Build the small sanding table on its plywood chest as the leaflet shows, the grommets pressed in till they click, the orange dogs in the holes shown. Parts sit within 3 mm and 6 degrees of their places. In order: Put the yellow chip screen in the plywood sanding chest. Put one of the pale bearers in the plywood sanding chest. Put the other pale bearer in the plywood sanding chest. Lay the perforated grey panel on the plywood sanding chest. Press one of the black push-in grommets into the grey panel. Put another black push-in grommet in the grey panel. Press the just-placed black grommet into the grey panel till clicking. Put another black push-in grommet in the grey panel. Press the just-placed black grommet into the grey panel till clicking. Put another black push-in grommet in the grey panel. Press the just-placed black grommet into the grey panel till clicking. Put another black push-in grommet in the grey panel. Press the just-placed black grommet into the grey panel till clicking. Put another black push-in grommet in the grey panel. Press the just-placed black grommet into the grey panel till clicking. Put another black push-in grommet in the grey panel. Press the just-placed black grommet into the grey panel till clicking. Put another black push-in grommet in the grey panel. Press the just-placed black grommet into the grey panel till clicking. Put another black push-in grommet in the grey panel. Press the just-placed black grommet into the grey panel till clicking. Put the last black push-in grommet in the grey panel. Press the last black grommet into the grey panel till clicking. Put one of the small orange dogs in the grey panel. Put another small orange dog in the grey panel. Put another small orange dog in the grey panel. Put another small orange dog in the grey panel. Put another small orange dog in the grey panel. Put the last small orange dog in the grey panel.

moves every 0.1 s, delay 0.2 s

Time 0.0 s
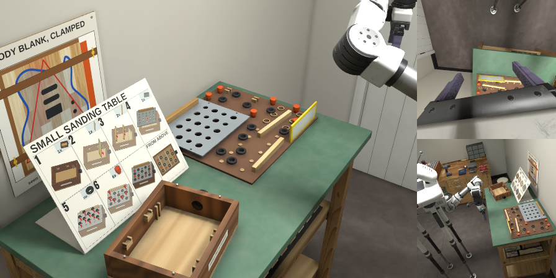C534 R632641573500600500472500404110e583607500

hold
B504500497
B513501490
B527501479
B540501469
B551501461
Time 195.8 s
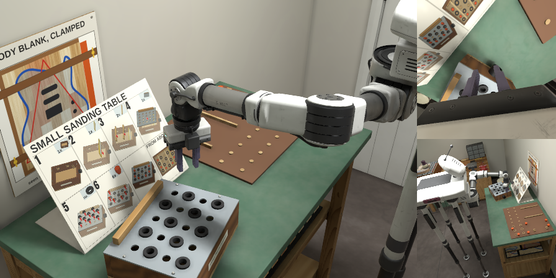C534 R489693508499600500592501540033e556619448

R524508550
R524508549
R524508549
R524508550
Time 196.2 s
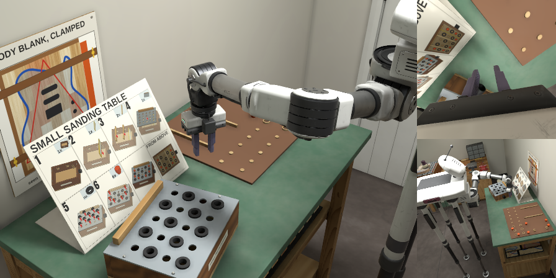C534 R501697532500600500592500540033e549619456

R524508550
R524508550
R524507550
R524507550
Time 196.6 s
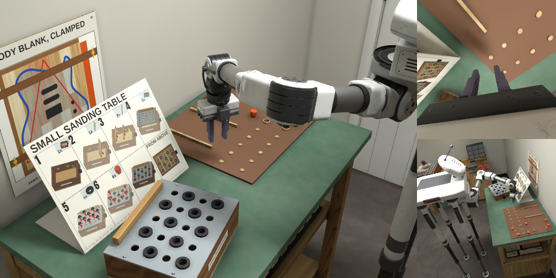C534 R511700554500600500592500540033e539619468

R524508549
R524508549
R525507550
R525507550
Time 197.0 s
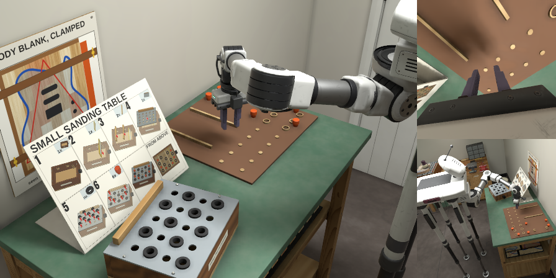C534 R521704575500600500592500540033e531621486

R524507550
R524508550
R524508549
R523507547
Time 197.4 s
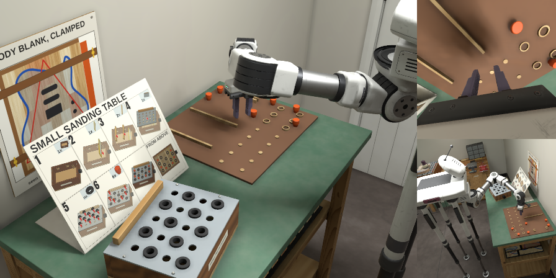C534 R532707596500600500592500540033e526623507

R519506539
R514506529
R508506516
R503505507
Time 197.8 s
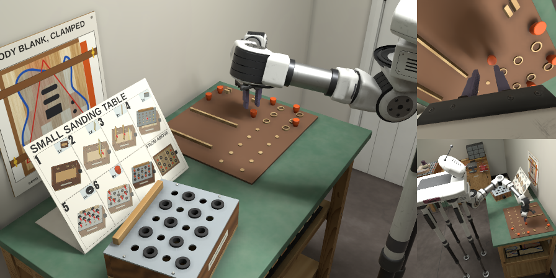C534 R539709611500600499592500540033e526626524

hold
hold
hold
R500500500
hold
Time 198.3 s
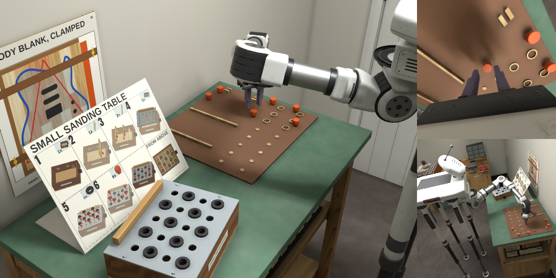C534 R539711612500600500592500540033e526627526

hold
R501506499501500500500
R502513499
R501516499
R501514500
R501509500e499508501
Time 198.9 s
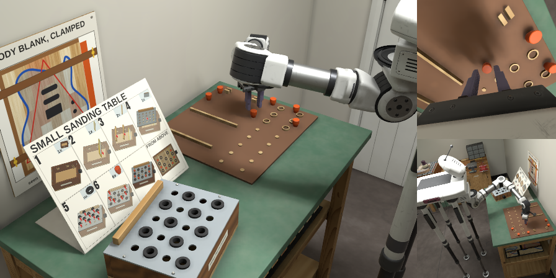C534 R540714612500600501592500540033e526630526

R500503500
hold
R500500500500500500467
R500500500
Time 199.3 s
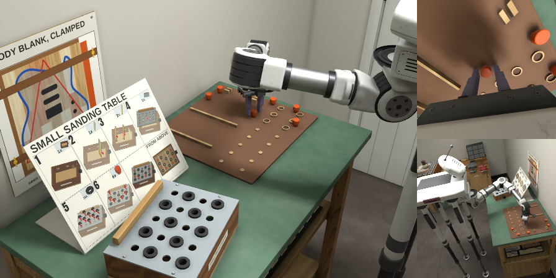C534 R540717612500600501592500540033e526632526

hold
hold
hold
hold
hold
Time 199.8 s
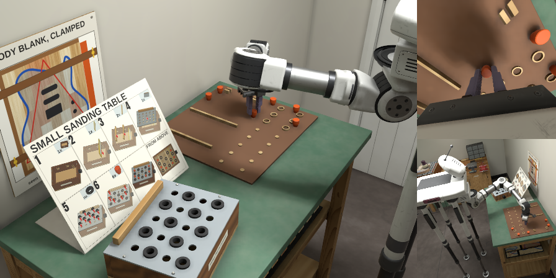C534 R540717612500600501592500540022e526632526

hold
R500493499
R499487497
R496486487500499500500
R492489474500497500500
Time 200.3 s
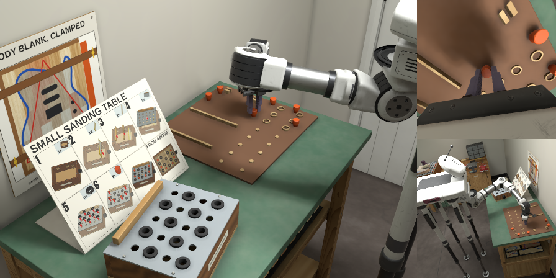C534 R540715612500600501592500540022e526630525

R489490461500495499500
R486490451500494499500
R484491447499493500500
R484492446499493500500
